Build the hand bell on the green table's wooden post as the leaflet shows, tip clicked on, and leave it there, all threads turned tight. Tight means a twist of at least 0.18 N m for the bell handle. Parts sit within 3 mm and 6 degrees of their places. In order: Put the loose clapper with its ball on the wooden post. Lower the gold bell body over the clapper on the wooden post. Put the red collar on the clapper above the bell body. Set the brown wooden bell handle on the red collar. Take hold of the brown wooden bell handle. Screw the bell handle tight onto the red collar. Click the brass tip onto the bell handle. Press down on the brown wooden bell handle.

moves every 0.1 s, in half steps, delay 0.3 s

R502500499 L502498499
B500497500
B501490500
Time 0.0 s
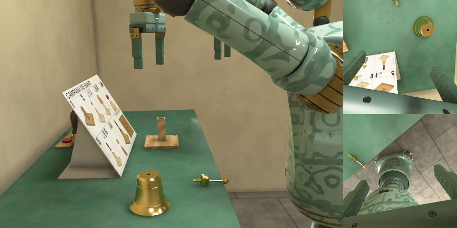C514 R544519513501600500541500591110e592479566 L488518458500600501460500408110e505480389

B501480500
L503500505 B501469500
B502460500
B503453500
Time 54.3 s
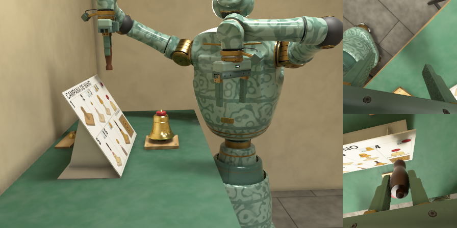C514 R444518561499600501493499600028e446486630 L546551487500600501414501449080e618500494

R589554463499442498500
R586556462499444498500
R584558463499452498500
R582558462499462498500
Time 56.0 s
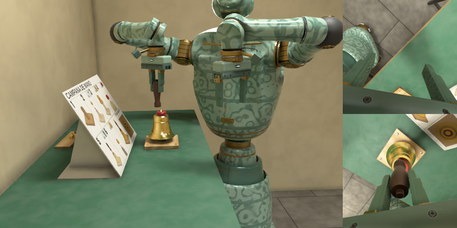C514 R489551543500600500423500563028e447496603 L546551487500600501414501449080e618500494

R501514502
R501510502
R501510502
hold
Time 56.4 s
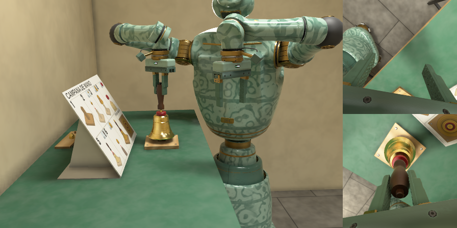C514 R491554546499600500423499563028e447498603 L546551487500600501414501449080e618500494

hold
R502506499500544500504
R502506499498588501500
R501506502497606499500
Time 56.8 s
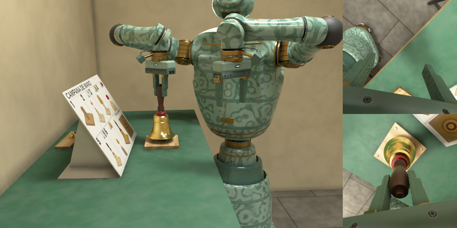C514 R491555546499600500423499563028e447498603 L546551487500600501414501449080e618500494

R500506500497606499500
R500506500499608498500
R503506501497608499500
R503506501498608501500
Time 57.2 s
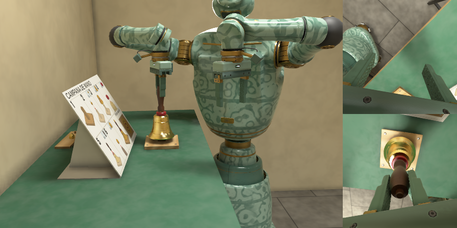C514 R491555546499600500472500596028e446500602 L546551487500600501414501449080e618500494

R501506502497608499500
R501506502499608498500
R501506502497608499500
R503506501497608499500
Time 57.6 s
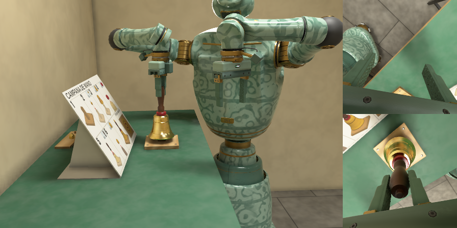C514 R491556546499600500549500587028e446503602 L546551487500600501414501449080e618500494

R502506499499608498500
R502506499499608498500
R501506502500608500500
R501506502498608501500
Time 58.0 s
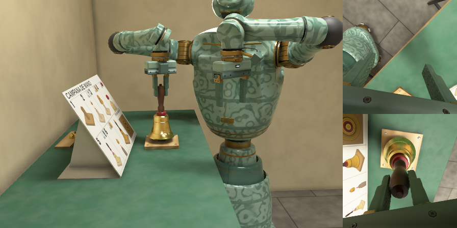C514 R491556546499600500596501527028e445507601 L546551487500600501414501449080e618500494

R501506502497608499500
R501508502499608498500
R501508502499608498500
R503508501500608500500
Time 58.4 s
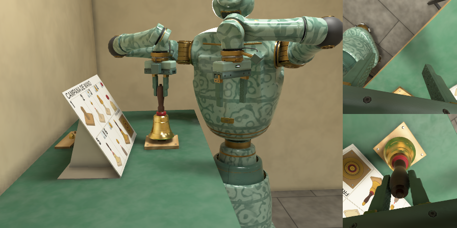C514 R491556546499600500587501450028e445510600 L546551487500600501414501449080e618500494

R503508501500608500500
R501508502499608498500
R501508502499608498500
R501508502499608498500
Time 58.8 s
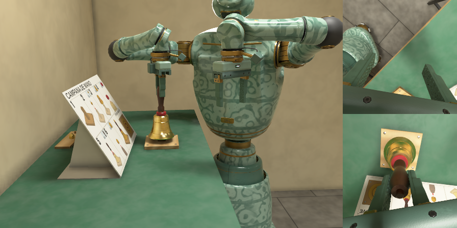C514 R491556546499600500525501403028e445515599 L546551487500600501414501449080e618500494

R503508501499608498500
R503508501499608498500
R503508501499602498500
R503508501499564498500
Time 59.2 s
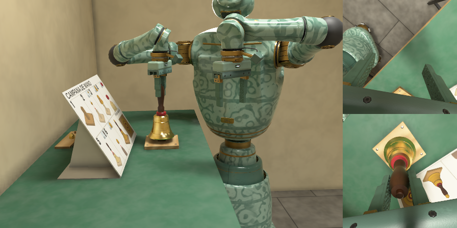C514 R491556546499600500449500414028e445520598 L546551487500600501414501449080e618500494

R503508501500524500500
hold
hold
R500508500499500498510
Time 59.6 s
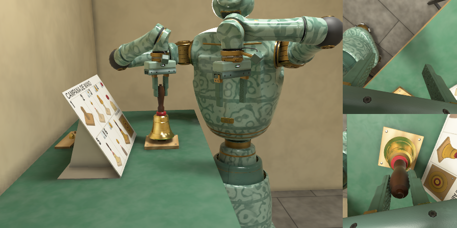C514 R491556546499600500410499455028e446524597 L546551487500600501414501449080e618500494

hold
hold
hold
R501498502500492500500
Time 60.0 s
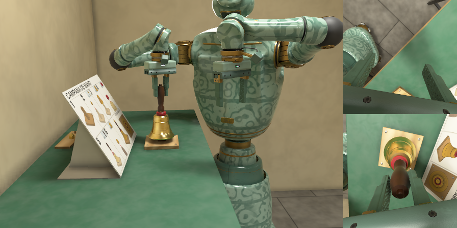C514 R491556546499600500410499456038e446524597 L546551487500600501414501449080e618500494

R501498502500456500500
R500498500501416502500
R501498502503394501500
R503498501502390499500
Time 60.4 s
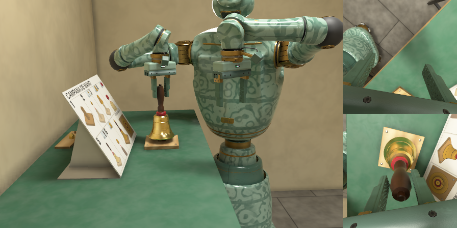C514 R491557546499600500413500451038e446525597 L546551487500600501414501449080e618500494

R500498500500390500500
R500500500500392500500
R501500502500392500500
R501498502500390500500
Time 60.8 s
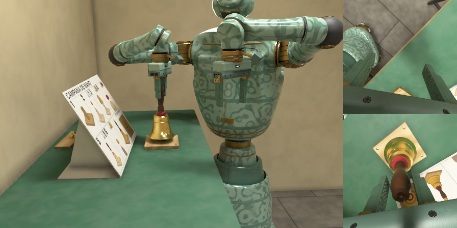C514 R491557546499600500472500404038e445519598 L546551487500600501414501449080e618500494

R501498502501390502500
R501498502501392502500
R500498500502392499500
R500500500502390499500
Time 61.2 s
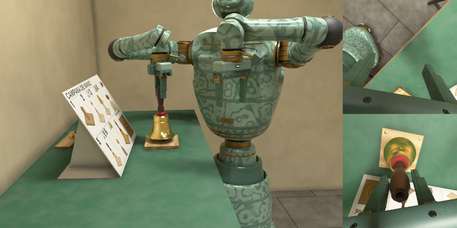C514 R491557546499600500550500414038e445514600 L546551487500600501414501449080e618500494

R501500502500390500500
R501498502501390502500
R501498502501392502500
R500498500500392500500
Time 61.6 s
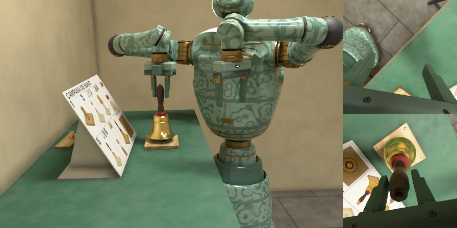C514 R491557546499600500597501477038e445509601 L546551487500600501414501449080e618500494

R500500500502390499500
R501500502503390501500
R500498500500390500500
R501498502500390500500
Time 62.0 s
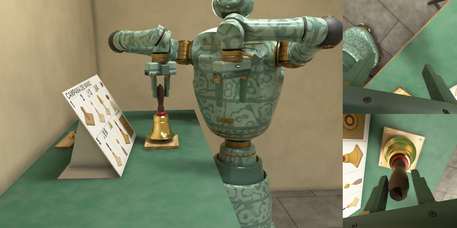C514 R491557546499600500584501555038e445505602 L546551487500600501414501449080e618500494

R501498502501392502500
R501500502503392501500
R500498500503390501500
R500498500502398499500
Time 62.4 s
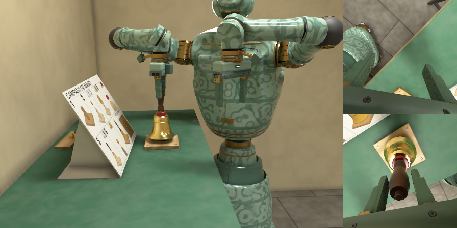C514 R491557546499600500518500598038e446502602 L546551487500600501414501449080e618500494

R500498500500436500500
R501500502500476500500
hold
R501500502500500500486
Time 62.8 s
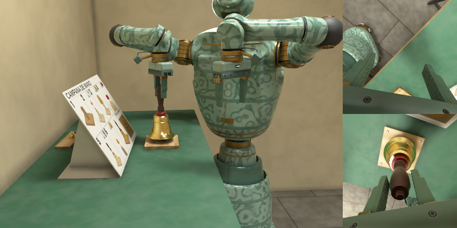C514 R491557546499600500446500584038e446499603 L546551487500600501414501449080e618500494

hold
hold
hold
R502498499500508500493
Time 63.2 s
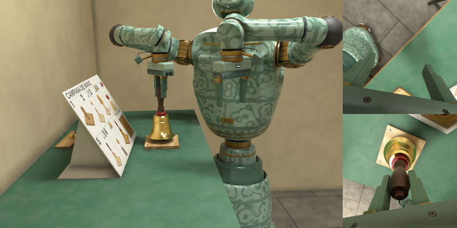C514 R491557546499600500442500581029e446499603 L546551487500600501414501449080e618500494

R500498500500546500504
R500498500500584500500
R501498502498602501500
R501498502498606501500
R501498502497608499500
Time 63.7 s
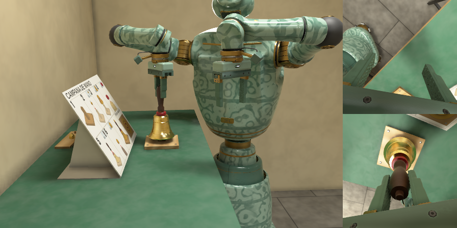C514 R491557546499600500454499589028e446499603 L546551487500600501414501449080e618500494

R501500502497608499500
R501500502497608499500
R501500502499608498500
R500500500500608500500
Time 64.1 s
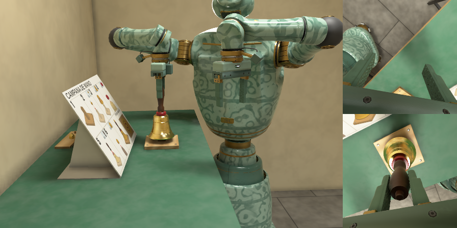C514 R491557546499600500529500596028e446502602 L546551487500600501414501449080e618500494

R503500501500606500500
R501500502498606501500
R501500502497608499500
R501500502497608499500
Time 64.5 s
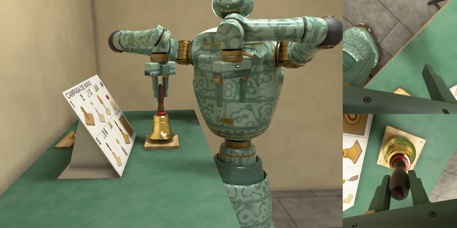C514 R491557546499600500589500546028e445505602 L546551487500600501414501449080e618500494

R501500502498606501500
R503500501500606500500
R501500502500608500500
R501500502498608501500
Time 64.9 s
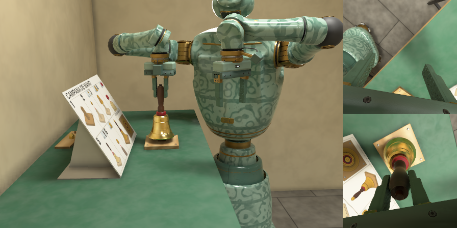C514 R491557546500600500595500469028e445509601 L546551487500600501414501449080e618500494

R501500502497608499500
R501500502499606498500e501530493
R503500501500606500500
R503500501500608500500
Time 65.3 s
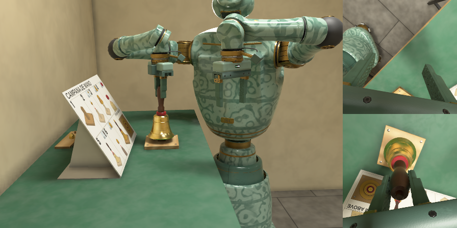C514 R491557546499600500544500410028e445513600 L546551487500600501414501449080e618500494

R503500501499608498500
R501500502499606498500
R501500502499606498500
R503500501499608498500
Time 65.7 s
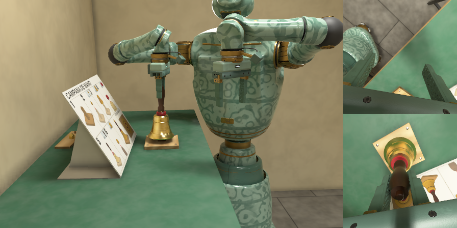C514 R491557546499600500467500406028e445519598 L546551487500600501414501449080e618500494

R503500501500600500500
R503500501500562500500
R503500501499522498500
R503500501499504498500
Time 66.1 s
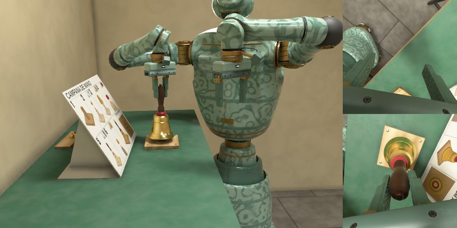C514 R491557546499600500409499458028e446524597 L546551487500600501414501449080e618500494

hold
hold
R503500501500498500510
hold
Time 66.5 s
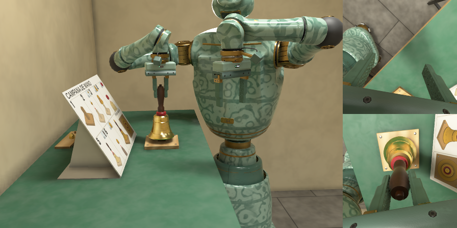C514 R491557546499600500401499485028e446526597 L546551487500600501414501449080e618500494

hold
hold
R500500500499492498500
R500500500500456500500
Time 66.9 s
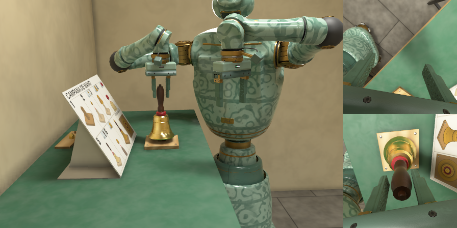C514 R492557546499600500401499484038e446526596 L546551487500600501414501449080e618500494

R499498503500416500500
R501498502500398500500
R501498502500394500500
R500498500501394502500
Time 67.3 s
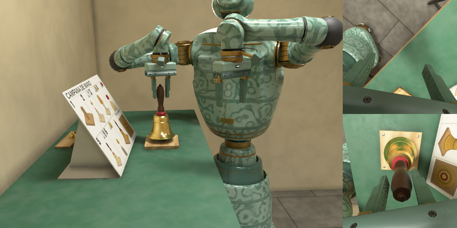C514 R491557546499600500407499463038e446525597 L546551487500600501414501449080e618500494

R500498500501394502500
R500498500503394501500
R500498500502392499500
R500498500500392500500
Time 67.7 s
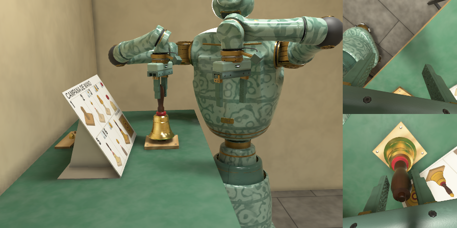C514 R491557546499600500460500408038e445520599 L546551487500600501414501449080e618500494

R501498502500394500500
R501498502500394500500
R501500502500394500500
R500500500501394502500
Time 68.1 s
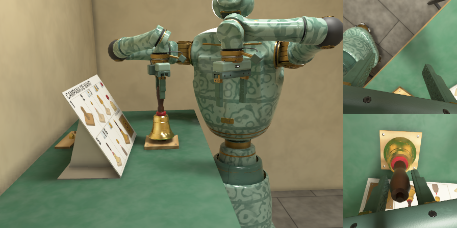C514 R491557546499600500538500408038e445514600 L546551487500600501414501449080e618500494

R500498500501394502500
R501498502502394499500
R501498502502392499500
R500498500500392500500
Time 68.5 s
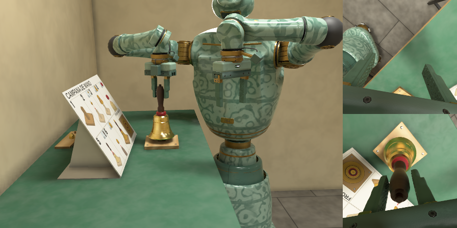C514 R491557546499600500592501462038e445510601 L546551487500600501414501449080e618500494

R500500500500394500500
R501498502501394502500
R501498502501394502500
R501498502502394499500
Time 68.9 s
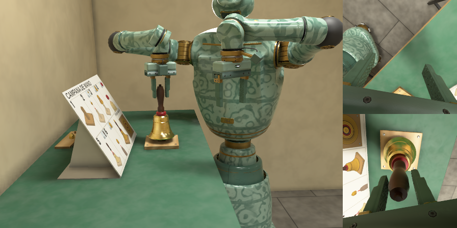C514 R491557546499600500592501540038e445506601 L546551487500600501414501449080e618500494

R500500500502392499500
R500500500501392502500
R502498499501394502500
R501498502502394499500
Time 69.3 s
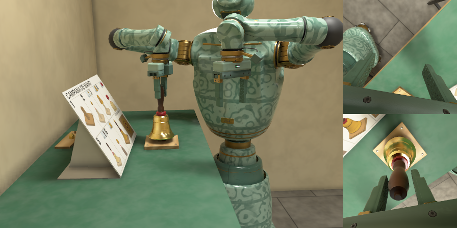C514 R491557546499600500537500593038e446502602 L546551487500600501414501449080e618500494

R501498502502400499500
R500498500500438500500
R501500502500478500500
R501500502
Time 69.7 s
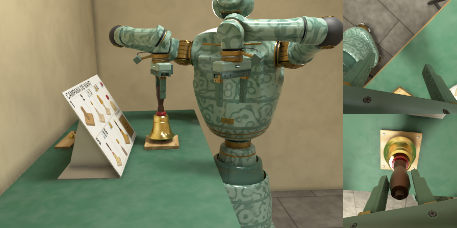C514 R491557546499600500460500591038e446499602 L546551487500600501414501449080e618500494

R501500502500500500485
hold
hold
hold
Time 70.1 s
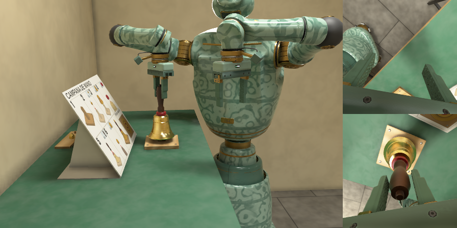C514 R491557546499600500443500582038e446499603 L546551487500600501414501449080e618500494

R500498500501508502500
R500498500500544500493
R501498502500584500504
R501498502498604501500
R501498502498606501500
